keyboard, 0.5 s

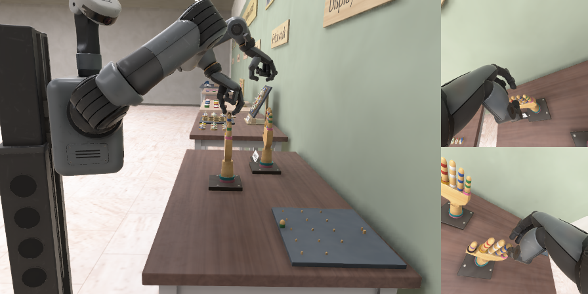R 36 134 1131, -1 100 1, 97 1 -24, 18, tips 17 29 123, 25 64 124, 6 64 124, -13 42 59. L 162 34 1274, 0 100 0, -95 0 -32, 14, tips 17 -25 107, 26 -68 110, 6 -44 75, -13 -40 67. Base. Camera 1156, 1 23 97, 100 -3 0

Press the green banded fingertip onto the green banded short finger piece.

R> d31 f10 s75 q9 thumb 0 1 1 ring 0 -1 4 L> x1
